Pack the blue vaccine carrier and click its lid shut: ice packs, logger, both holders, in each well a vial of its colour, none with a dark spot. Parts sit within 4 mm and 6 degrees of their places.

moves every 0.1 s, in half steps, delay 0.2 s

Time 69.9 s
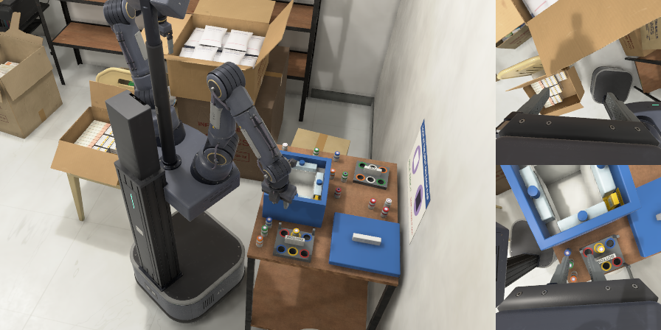C546 R534825517512597520586499449035e484710540 L410793717500600500570500429110e389712646

R491568505504500499500
R497580500
R500574497
R499562496
R499544496
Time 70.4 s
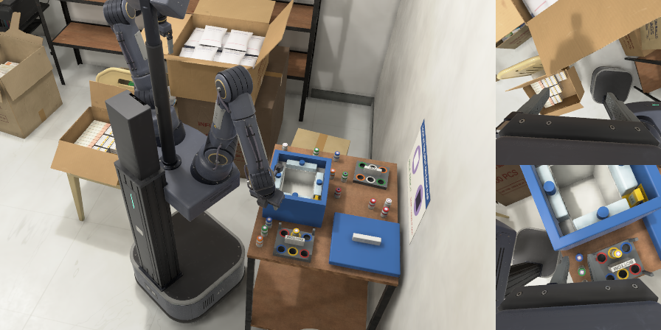C546 R526835522518593531586500450035e496712537 L410793717500600500570500429110e389712646

R499528499
hold
hold
R499500499
R499500499
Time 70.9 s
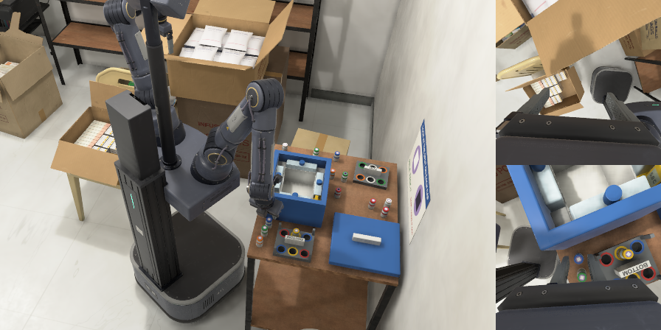C546 R526846522518594531587500450035e515719534 L410793717500600500570500429110e389712646

hold
R500500500
R500514500
R500528500499502501500
R501536499
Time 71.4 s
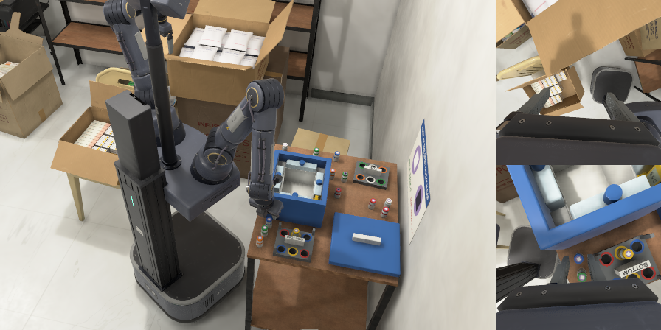C546 R526846521518594530587499450035e516719534 L410793717500600500570500429110e389712646

R500538500501500501500e525526466
R499534501e499520449
R499526499e479510448
R499514499e481504468
hold
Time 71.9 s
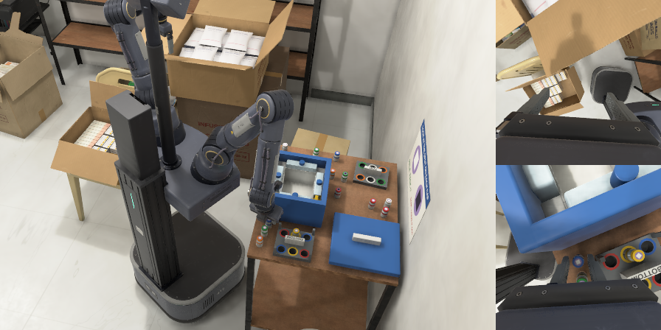C546 R526854522517594531586501449035e522725527 L410793718500600500570500429110e389712646

hold
R500498500499500499481
hold
R500498500500500500500
hold
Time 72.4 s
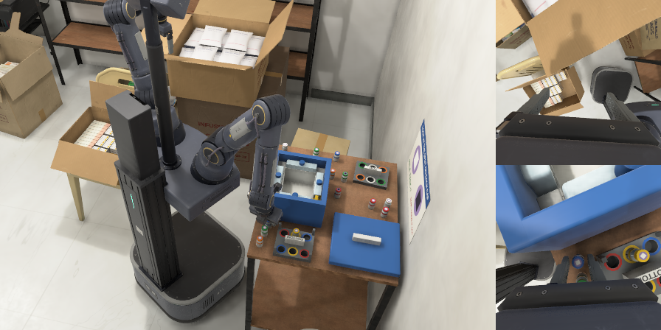C546 R526856522517594531586500450035e520725523 L410793717500600500570500429110e389713646

hold
hold
hold
R499500499500500500492
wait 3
R500478500
R500454500
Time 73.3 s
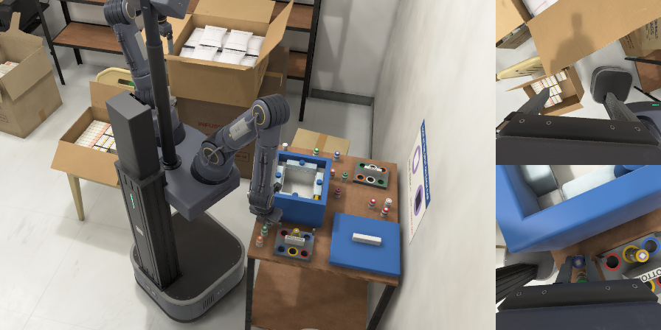C546 R526856522518594530586500450022e520725523 L410793717500600500570500429110e389713646

R499426501
R500410503
R501398501
R500394500
R499400499
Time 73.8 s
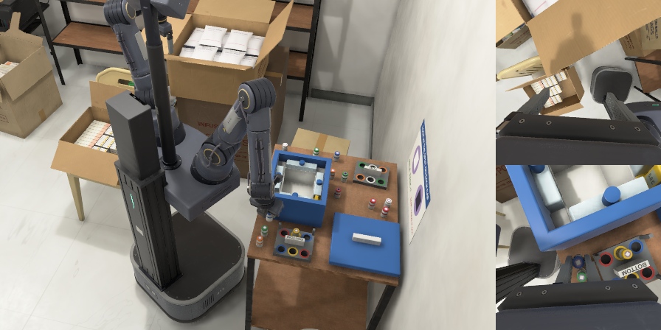C546 R526845522518594530586500449022e506715533 L410793717500600500570500429110e389713646

R500412497
R502430493503502500500
R505450487503504500500
R509488472500508500500
R517522454500512500500
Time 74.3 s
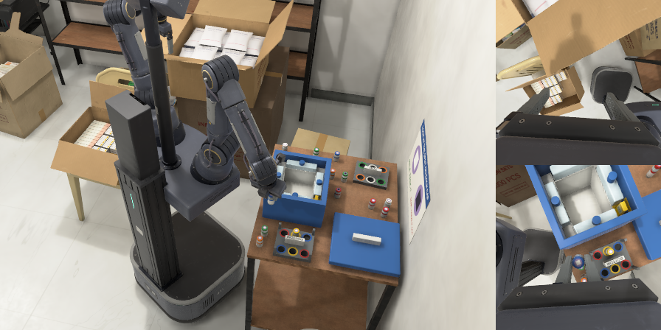C546 R526820521518594530586500449022e481708547 L410793718500600500570500429110e389713646

R525548436500516500500
R528562425500520500500
R528570419500522500500
R525572422499520499500
R521576434497516500500e590552438
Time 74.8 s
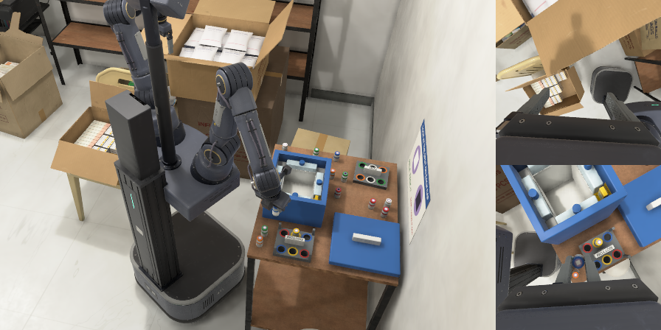C546 R531824508521594528579501439022e496711539 L410793718500600500570500429110e389713646

R514576451497512500500e571552442
R508566471499508499500
R505554487
R502538496500502500500
R500522497
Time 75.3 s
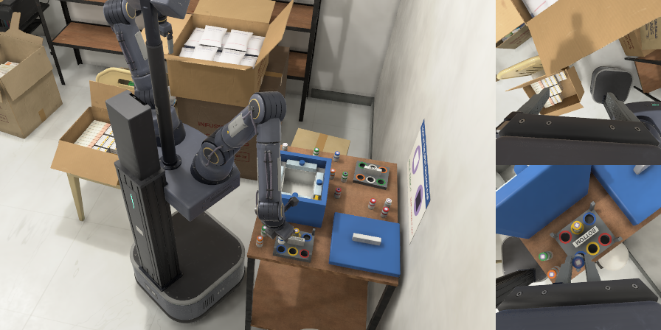C546 R536843494524594525571500430022e518724524 L410793717500600500570500429110e389712646

R499510499
R500504500
hold
hold
hold
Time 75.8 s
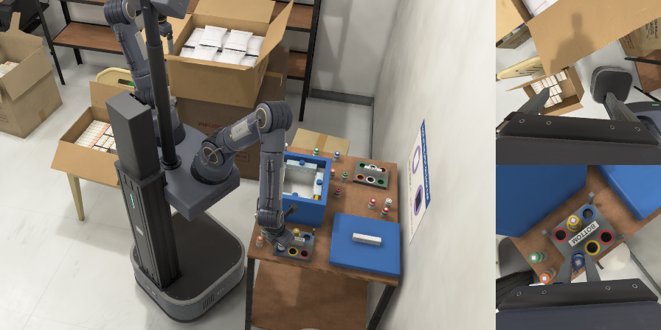C546 R536849493525594525570500429022e522728520 L410793717500600500570500429110e389712646

R499500501
R497504503
R497510503499500499500
R499512501
R499510499
R499510499
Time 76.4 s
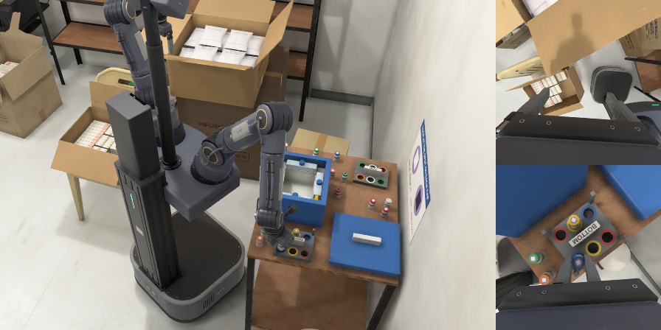C546 R536850493525594525570500429022e522729520 L410793717500600500570500429110e389712646

R499510499
R500510500
R500510500
R500510500
R500508500500500500510
